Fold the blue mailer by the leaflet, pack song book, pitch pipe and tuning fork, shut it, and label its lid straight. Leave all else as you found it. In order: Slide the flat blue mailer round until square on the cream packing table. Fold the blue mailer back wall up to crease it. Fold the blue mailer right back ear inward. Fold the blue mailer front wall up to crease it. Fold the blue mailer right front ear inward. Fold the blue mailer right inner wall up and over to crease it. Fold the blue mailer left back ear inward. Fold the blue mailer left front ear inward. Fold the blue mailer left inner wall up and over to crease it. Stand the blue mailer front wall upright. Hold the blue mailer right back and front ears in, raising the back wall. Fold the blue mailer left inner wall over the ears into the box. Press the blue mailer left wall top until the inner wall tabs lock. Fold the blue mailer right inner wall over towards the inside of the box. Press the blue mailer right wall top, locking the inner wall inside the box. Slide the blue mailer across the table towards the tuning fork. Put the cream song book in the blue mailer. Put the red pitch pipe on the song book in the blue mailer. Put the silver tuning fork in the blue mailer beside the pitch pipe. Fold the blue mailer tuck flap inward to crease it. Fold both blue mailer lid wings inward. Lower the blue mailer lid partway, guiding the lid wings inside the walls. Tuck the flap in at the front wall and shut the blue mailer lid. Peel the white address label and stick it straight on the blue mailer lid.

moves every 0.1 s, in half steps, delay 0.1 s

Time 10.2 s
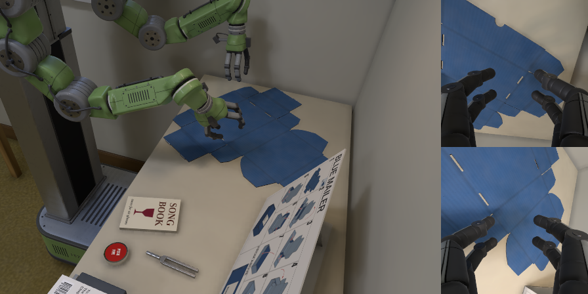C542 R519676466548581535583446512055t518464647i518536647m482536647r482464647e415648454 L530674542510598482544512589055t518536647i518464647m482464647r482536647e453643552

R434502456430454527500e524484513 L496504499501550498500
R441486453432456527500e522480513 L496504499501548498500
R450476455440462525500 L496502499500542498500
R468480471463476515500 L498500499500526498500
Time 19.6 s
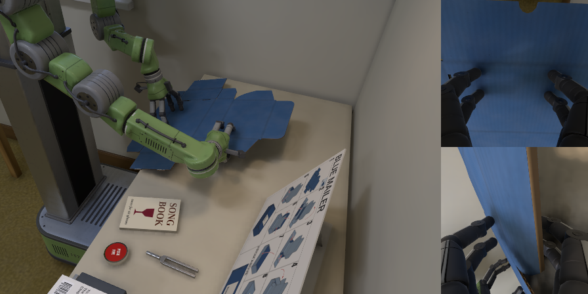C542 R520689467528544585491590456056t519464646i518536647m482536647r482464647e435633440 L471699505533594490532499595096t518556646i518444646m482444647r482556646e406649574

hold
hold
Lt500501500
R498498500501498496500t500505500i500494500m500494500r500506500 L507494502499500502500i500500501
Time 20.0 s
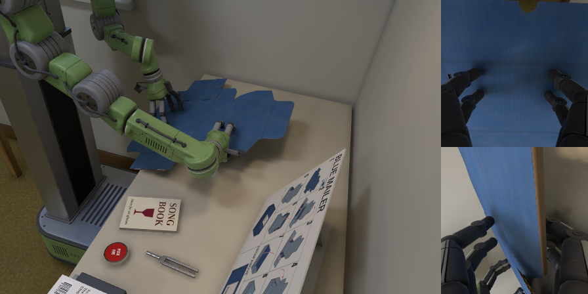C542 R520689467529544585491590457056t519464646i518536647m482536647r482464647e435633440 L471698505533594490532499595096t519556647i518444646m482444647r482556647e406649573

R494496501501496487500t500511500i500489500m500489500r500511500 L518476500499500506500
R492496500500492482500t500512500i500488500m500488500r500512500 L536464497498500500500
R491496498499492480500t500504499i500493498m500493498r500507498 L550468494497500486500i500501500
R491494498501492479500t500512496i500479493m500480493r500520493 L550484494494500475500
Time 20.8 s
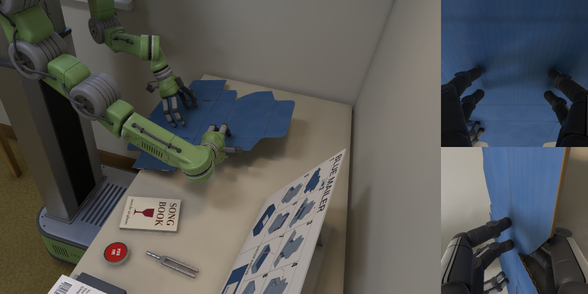C542 R518687467530537588514589457000t519490640i518505639m482508640r482492640e433635440 L485694503546587485531500595096t519556647i518444647m482444647r482556647e405650570

R471470507494482452500t500485507i500524509m500520507r500479508 L499526502497502488500
R458460512491478438500t500496502i500514504m500511503r500493503 L497522505498502490500t500498500
R450460514488478433500t500501500i500505501m500503501r500501500 L497520503498500490500
R445464518486478433500i500499500m500498500r500503499 L497518503498500490500
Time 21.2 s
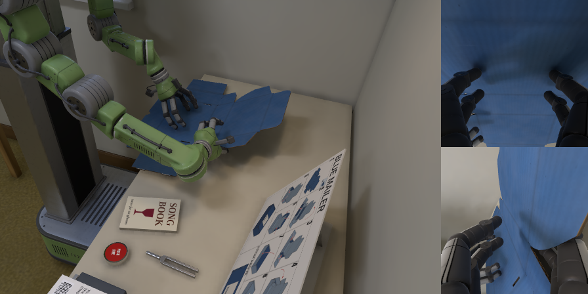C542 R512682468531532590546578457042t519475648i518533649m482532649r482474648e426638442 L485695503553583482532500595097t518557646i518444646m482444647r482556647e404649574

R443468518486476433500i500494499m500494499 L499518502498502490500t500497501
R439476519484476434500i500491498m500491498 L499518502498502490500
R437486520480476435500i500490498m500488498 L499518502498500490500t500496501i500499501
R435496520478478435500i500490498m500487498 L499518502500500490500t501496501
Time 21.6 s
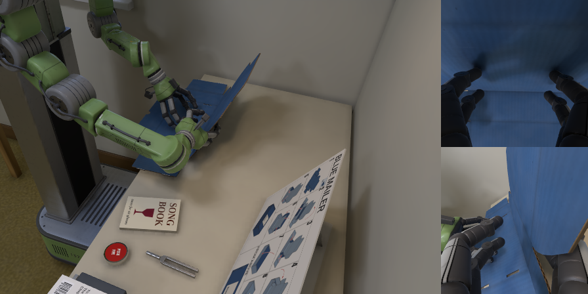C542 R502676471531529591578546459041t519477647i518533649m482534649r482477647e413642447 L484695503558579480532501595097t518558646i518445646m482444647r482556647e403648578

R434504518476478436500i500492498m500486497 L499514502500500490500
R434514518475476438500m500487497 L499514502498500490500
R436522516473476439500i500499500m500488497 L498514500498500492500
R440530515473474439500m500489497 L498514500498500492500t501497501
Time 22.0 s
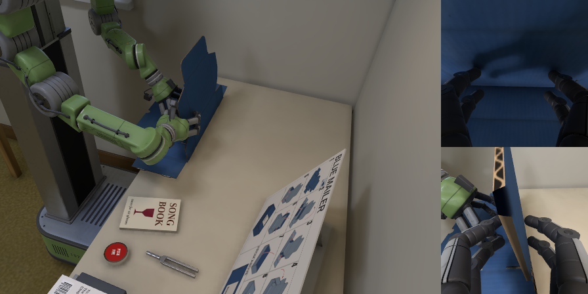C542 R487676476531532590595492470029t519477647i518522646m482526647r482477647e400645454 L484695504564574478532501595097t518556647i518444647m482444647r482556647e402647582

R444538514471474441500m500491497 L498514500498500490500
Ri500501500m500492497 L500514500500500492500t502496501
R510496498505502511500m500494498 Lt502496500i500499500
R543474490523516544500
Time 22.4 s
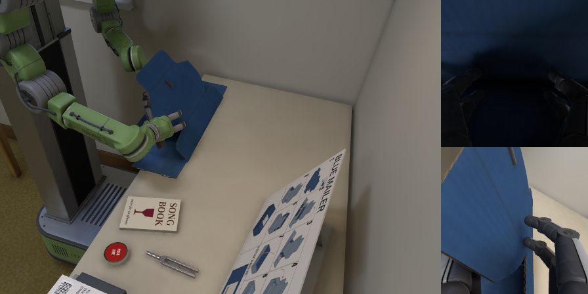C542 R476682479530537588588454490030t519477647i518523647m482520645r482477647e390647458 L484695504568569477532500595097t518557647i518444647m482444647r482556647e403647584

R556470484528522555500m500498500 Lt501496500
R558476484527522559500m500499500
R562480483527522559500m500501501 Lt501495501
R562488483525520560500m500502501 L500514502500500500500
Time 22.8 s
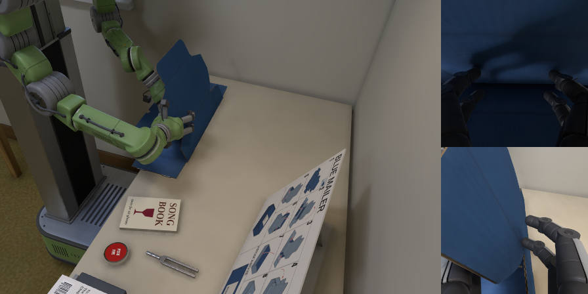C542 R486677476530531590595489472031t519477647i518523647m482518645r482477647e400645454 L484695504568569477532500595097t519557646i518444646m482444647r482556647e403647585

R562496483522520558500m500503501
R562502483521520561500m500503501
R562508485519520561500m500503500 Li500501501
R543508467514516548500
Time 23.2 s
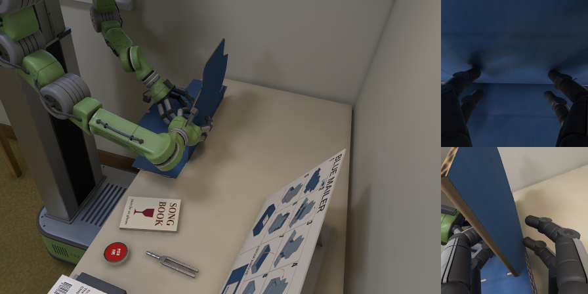C542 R498675472530527591586535462031t519477647i518523647m482521646r482477647e412642448 L484695504569569477532500595097t519556647i518443646m482444647r482556647e403647585

R508506438506510525500m500501500
R482504416
R471500408
R471500408e507494463 Le500500498
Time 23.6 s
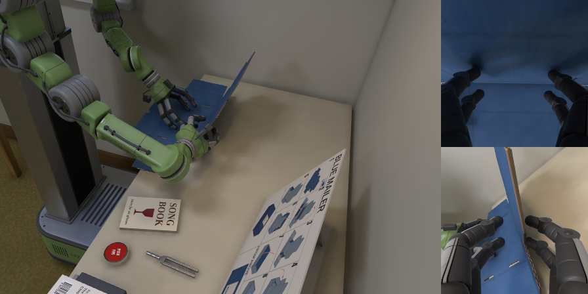C542 R502677461531528591572555459031t519477647i518523647m482523646r482477647e419639442 L484695504568569477532500595097t519556647i518443647m482444647r482556647e403647585

R473500408 Li500502501
R479502429
R489500464
Lt501495500i500502500
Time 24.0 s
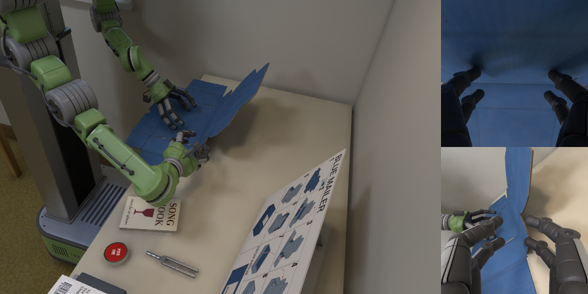C542 R496676444531527591572555459031t519477647i518524647m482523646r482477647e420637434 L484695504568569477532500595097t519556647i518444647m482444647r482556647e403646585

hold
hold
L500514500
hold
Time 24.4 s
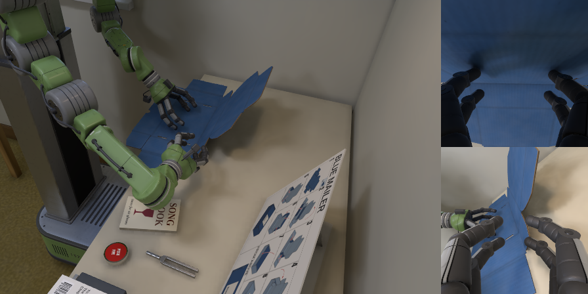C542 R495676442531528591573555459031t519477647i518524647m482523646r482477647e420637433 L484695504568569477532500595097t519556646i518443646m482444647r482556647e403646585

R504502501 Li500502501
hold
Lt501494501
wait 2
R501500494484480475500t500495500i500505500m500506500r500495500
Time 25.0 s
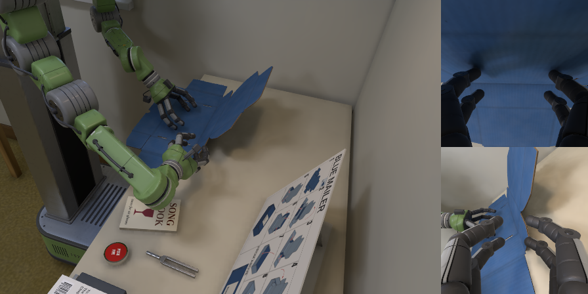C542 R496677443531528591573555459031t519477647i518524647m482523646r482477647e421637433 L484695504568569477532500595097t519557646i518444646m482444647r482556647e403646585

R502500489468460452500t500490500i500509500m500510500r500490500
R503498485461450440500 Li500502502
R501498487461448440500 Lt501493502
R501498487461448440500
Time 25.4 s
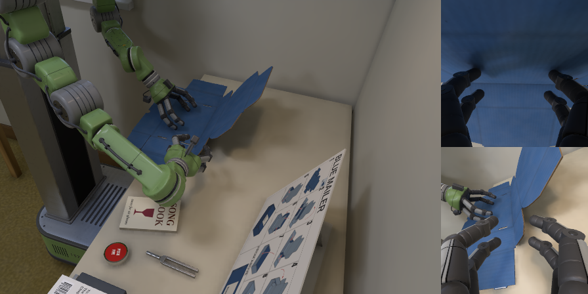C542 R495677441519538590592526470046t519468647i518531647m482531647r482469647e425635431 L484695504568569477532500595097t519557646i518444646m482444647r482556647e403646585

R501498487461450440500i500501500 Li500502501
R500500490462450439500
R500500490463450441500e496496517
R500500490461448442500e489494521 Lt500494500i500502500e501502498
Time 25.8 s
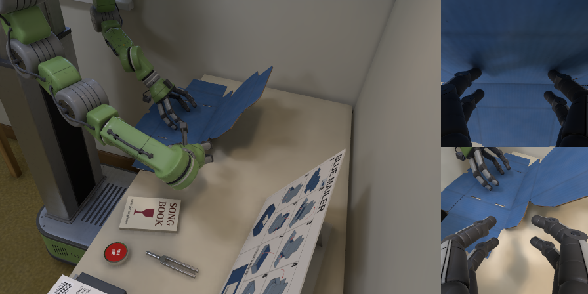C542 R495677438508558581598479505050t519467647i518532647m482533646r482467647e428635432 L484695504568569477532500595096t519556647i518444647m482444647r482556647e403646585

R498500492461448440500
R497504495461448440500
R499504496462448439500 Lt501494500
R501506496470444444500
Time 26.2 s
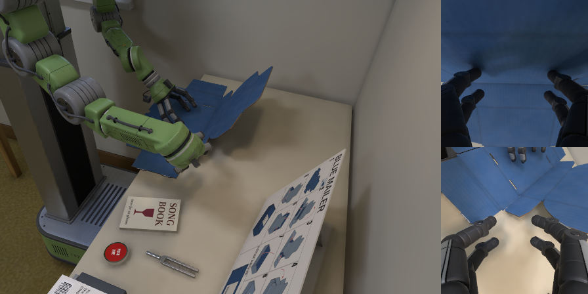C542 R494678436510576564572450548050t519467647i518533647m482533646r482467647e424637437 L484695504568569477532500595095t518555647i518444647m482444647r482556647e403646585

R501508494473438449500
R501508496476430454500
R501510498479426456500
R504512499479426458500 Lt502495501
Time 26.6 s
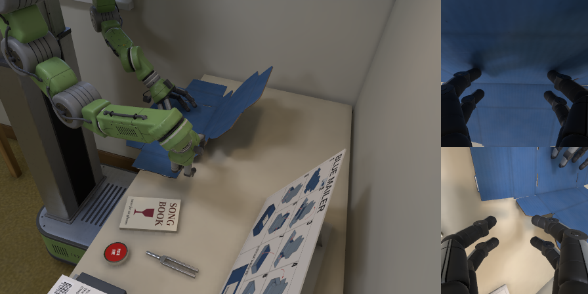C542 R494679434514584553522445581050t519467647i518533647m482533646r482467647e421643440 L484695504568569476532500595095t518555647i518444647m482444647r482556647e403646585

R504514499480426460500
R504514501480424460500 Lt502496501
R503514503479424458500 Lt502496500
R501514504479426458500
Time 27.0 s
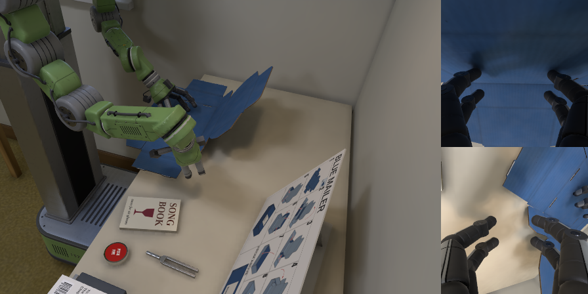C542 R495682434513587547461461583050t519467647i518533647m482533646r482467647e422646441 L484695504568569477533500595095t518555647i518444646m482444647r482556647e403646585

R501514506479426458500
R501512506479424458500
R500514510480428462500
R495528530485448471500 Lt501496501
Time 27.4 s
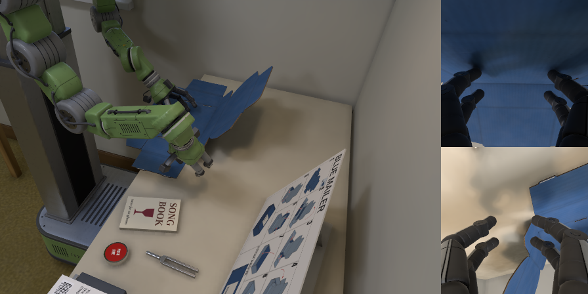C542 R495685435516590541416491553050t519467647i518533647m482533646r482467647e420650443 L484695503568569476533500595095t519555646i518444646m482444647r482556647e403646585

R491540556492470483500
R481546575496488493500
R474538580499496496500 Lt501497501
R460508565499500496500
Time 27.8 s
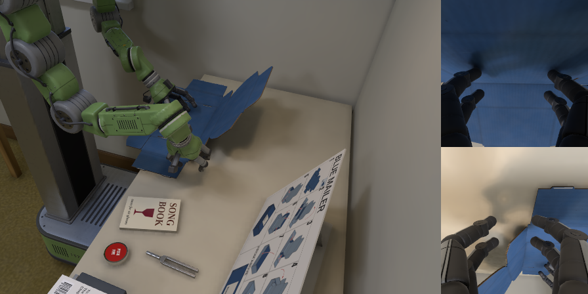C542 R494692445518591538405507529050t519467647i518533647m482533646r482467647e413654449 L484695503568569477532500595095t519555647i518444646m482444647r482556647e403646585

R454474548501500494500
R458462547500500492500 Lt501497500
R469466559500500492500r500501500
R488478571498498492500 Lt501497500
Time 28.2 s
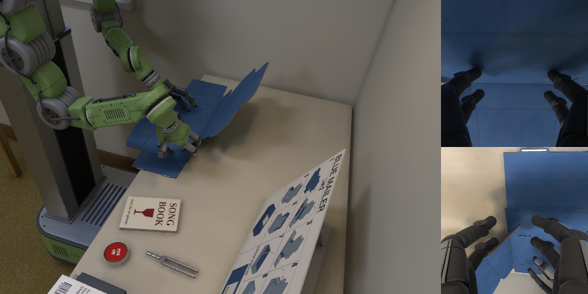C542 R486690457522590537405511529050t519467647i518533647m482533646r482466647e401656454 L484695503569569477532500595095t518556647i518444647m482444647r482556647e403646585

R505490573498498492500r500502499
R520504565499500494500
R524506546501500494500
R506484507501500498500
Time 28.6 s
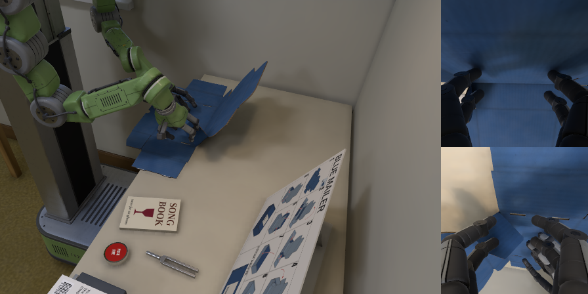C542 R486687471527590535406517529050t519467647i518533647m482533646r482468646e397657456 L484695503569569476532500595095t518556647i518444647m482444647r482556647e403646585

R486456468502500501500 Li500501501
R477440450501500504500
R476442444497502503500r500499501 L500510502501498504500t501498501
R470472437491506504500e495498497 L503494503506494515500
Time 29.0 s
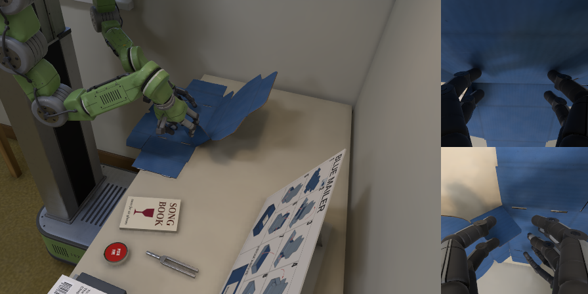C542 R484680468527589536406517529050t519467647i518533647m482533646r482468646e398656456 L484695503568569476532500595095t518555647i518444647m482444647r482556647e403646585

R463508431483512504500e474504502 L507472504509492527500
R460532428481514505500e461506508 L512452507512494542500t501500500i500501500
R459536434481514505500e459504510 L515446511515498554500t500502500
R473524457e477504506 L519444510517500560500t499502499i500499499
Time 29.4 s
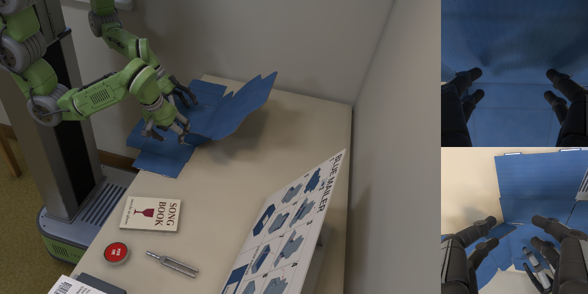C542 R478679455527593525408518534050t519467647i518533647m482533646r482467647e394656457 L485691505556581483529500596093t519554647i518445647m482444647r482556647e403648576

R490510484494504501500 L522446513517500562500e598502386
Re498500500 L524450515516500558500e606478404
Re500502500 L524456515517502552500e599450426
Re502504500 L517464512514502540500e575440453
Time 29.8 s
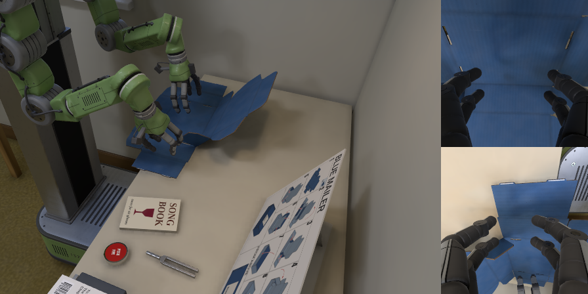C542 R474683449527594519409518537050t519467647i518533647m482533646r482467647e391656458 L488681507518598494529501596095t518555647i518444647m482444647r482556647e419648554

Re502504500 L508478508507500521500e540462478
hold
hold
R498498500 L498500500500500500500
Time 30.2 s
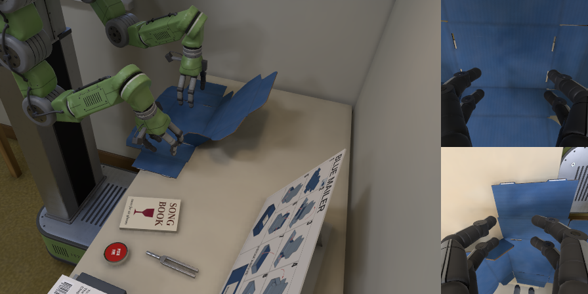C542 R474683449527595519409518537050t519467647i518533647m482533646r482467647e391657458 L490676509500600500529500596095t518556646i518444646m482444647r482556647e428640547

hold
hold
hold
hold
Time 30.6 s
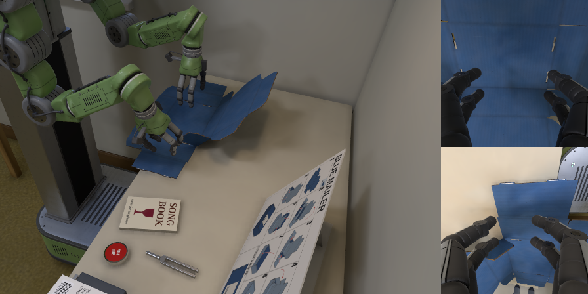C542 R474683449527595519409518537050t519467647i518533647m482533646r482467647e391657457 L490676509500600500529500596095t518556646i518444646m482444647r482556647e429640547

R496498501 L496498501
hold
hold
R498498500
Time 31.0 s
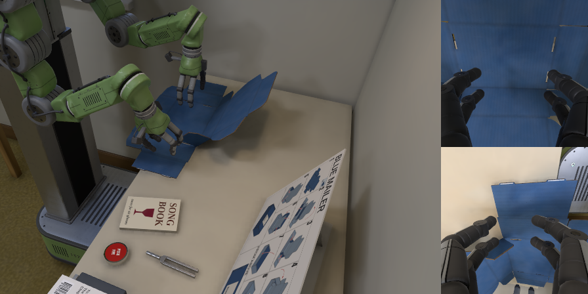C542 R474682449527594519409518537050t519467647i518533647m482533646r482467647e391657458 L490676509500600500529500596095t518556646i518444646m482444647r482556647e428640547

hold
hold
B494503500
B483509500
B469516500
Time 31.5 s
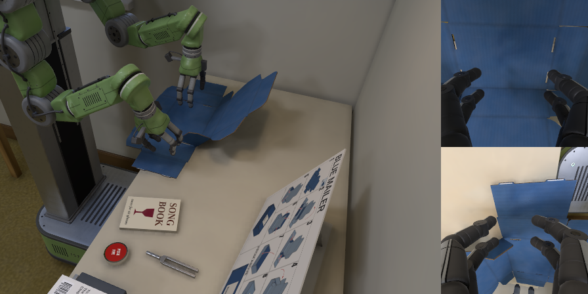C542 R473683450526595519409518537050t519467647i518533647m482533646r482467647e390657458 L489676510500600500529500596095t518556646i518444646m482444647r482556647e428640548

B457522500
B448527500
B445529500
B445529500
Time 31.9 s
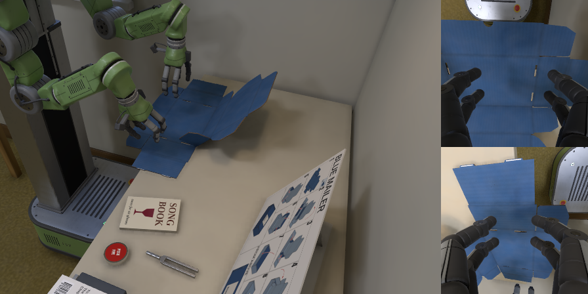C542 R458682465527594519409519537050t519467647i518533647m482533646r482467647e377657471 L474676525500600500529500596095t518556646i518444646m482444647r482556647e414640561

B449526500
B457522500
B468516500
B481510500
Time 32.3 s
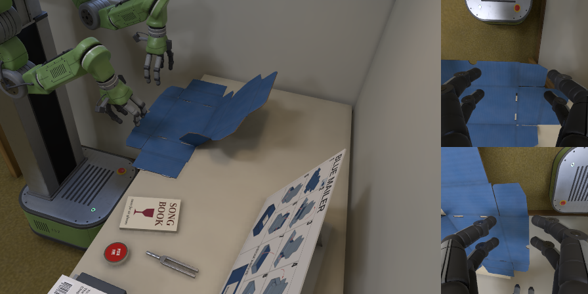C542 R441682481527594519409519537050t519467647i518533647m482533646r482467647e360657487 L457676541500600500529500596095t518556646i518444646m482444647r482556647e398640577

hold
hold
hold
hold
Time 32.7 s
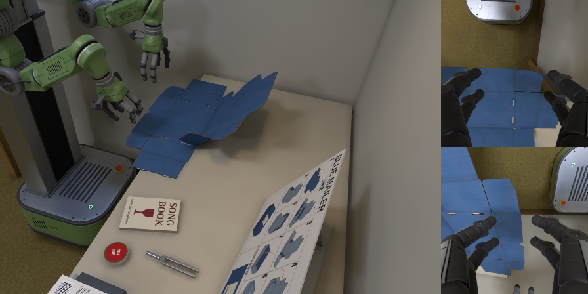C542 R439682483527595519409518537050t519467647i518533647m482533646r482467647e357657491 L456676543500600500529500596095t518556646i518444646m482444647r482556647e394640581

hold
hold
R499506521485498481500 L525508477
R506520534470496462500 L557518447
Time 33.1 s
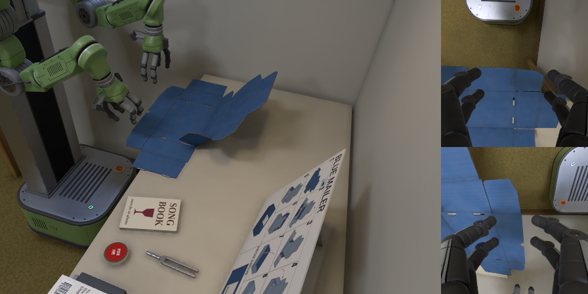C542 R440682483528594518409520537050t519467647i518533647m482533646r482467647e357657491 L456676543500600500529500596095t518556646i518444646m482444647r482556647e394640581

R510528533465494457500 L574522432e569480454
R509532527470496462500 L572522433
R504540526481496472500 L573522435
R502548524489498480500 L570522433
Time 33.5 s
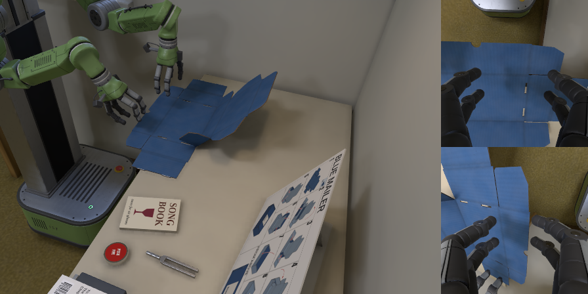C542 R442688489551586499417549526050t519467647i518533647m482533646r482467647e338655491 L470681529499600501529499596095t518556646i518444646m482444647r482556647e407637572

R503554520495500487500 L570522433
R502552518498500490500 L570524433
R501532512 L569528438
R498512507 L561536446
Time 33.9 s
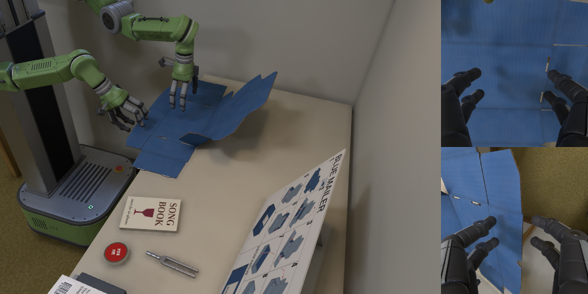C542 R443699493558582496421557524050t519467647i518533647m482533646r482467647e331653488 L485686515499600501529499596095t518556646i518444646m482444647r482556647e421635561

L537548466
R499498502500500498500 L513556486
L500550498
R502498500 L498534500
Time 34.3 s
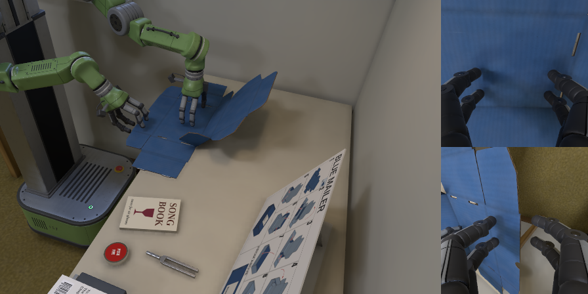C542 R443699494559581496422558524050t519467647i518533647m482533646r482467647e330653487 L492697509499600501529499596095t518556646i518444646m482444647r482556647e430633554

R523498494 L499518502
R544494487
R542476488501500506500
R527456493505500511500 L497516503500500502500m500499500
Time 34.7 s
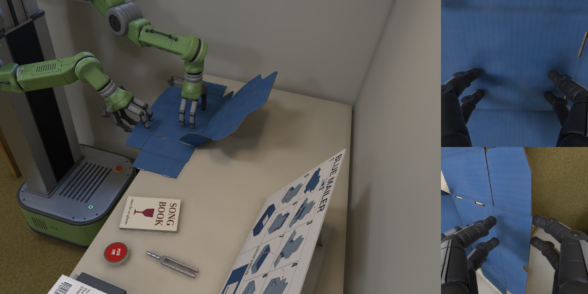C542 R449698492558581496422558524050t519467647i518533647m482533647r482467647e335654489 L492698509501600500529500596096t518556646i518444646m482444647r482556646e429633554

R524442496506500515500
R532440494504500517500m500496500 Li500500501
R543446490504500517500m500494500
R552454487504500517500m500492500 Li500500501
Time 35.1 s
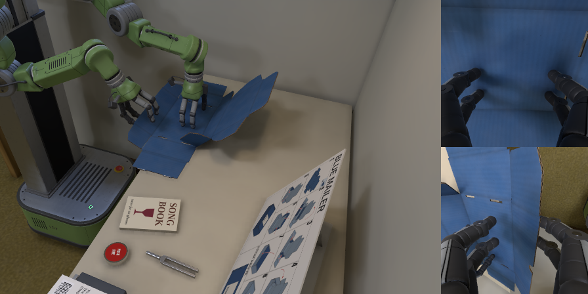C542 R454688490549587499416548525053t519467647i518536647m482538647r482467647e347657490 L492698508501600499529500596096t518556646i518444646m482444647r482557646e429633554

R560466485506500517500i500496499m500491499 Lr500498501
R564478484506502517500i500495499m500491499
R564494484505502519500i500494499m500491498
R564506484505500519500i500494500m500492499
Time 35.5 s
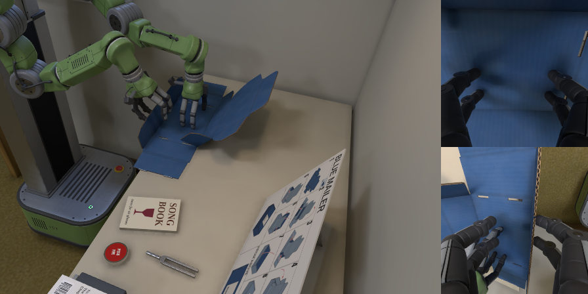C542 R465683487538592503411536527053t519467647i518536646m482535647r482467647e368657490 L492698508501600499529500596096t518556646i518444646m482444647r482557646e429633554

R558516486504500517500i500494500m500493499 Li500501501
R543520490505500513500
R496506501506500509500 Lr500498501
R452490514508500506500i500494500m500499500
